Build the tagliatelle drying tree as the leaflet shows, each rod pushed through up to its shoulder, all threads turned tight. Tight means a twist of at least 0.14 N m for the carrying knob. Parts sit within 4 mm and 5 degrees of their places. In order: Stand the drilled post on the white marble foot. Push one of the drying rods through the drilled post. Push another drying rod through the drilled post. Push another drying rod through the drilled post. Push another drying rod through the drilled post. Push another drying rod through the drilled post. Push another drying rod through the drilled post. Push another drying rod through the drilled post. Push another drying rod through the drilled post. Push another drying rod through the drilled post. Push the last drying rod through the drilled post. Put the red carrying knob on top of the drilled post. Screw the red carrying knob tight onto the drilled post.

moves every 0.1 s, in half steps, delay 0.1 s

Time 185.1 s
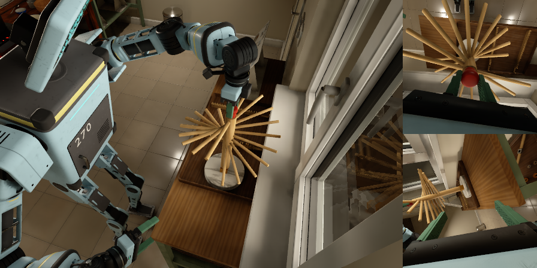C551 R461716320563538568474593473110e351707291 L527649392501600500548499588035e479614449

L500500500
L500500500500498500510
L500500500500468500500
L500500500500420500500
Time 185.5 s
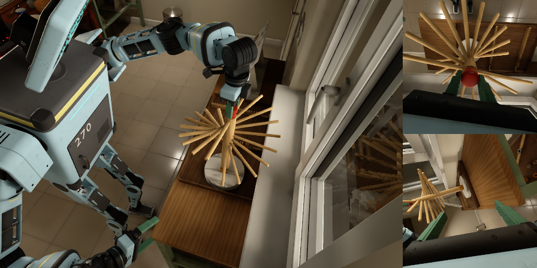C551 R461716320563538568474593473110e351707291 L527649392501600500546499589044e479614449

L500500500500392500500e498494500
L500500500500384500500
L500500500500382500500
L500500500500382500500e496490500
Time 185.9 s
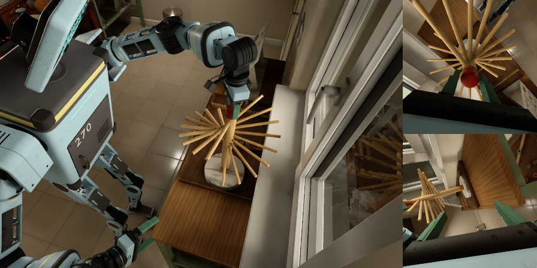C551 R461716320563538568474593473110e351707291 L527649392501600500468500595045e479613450

L500500500500382500500
L500498500500382500500
L500500500500382500500e496492500
L500500500500382500500
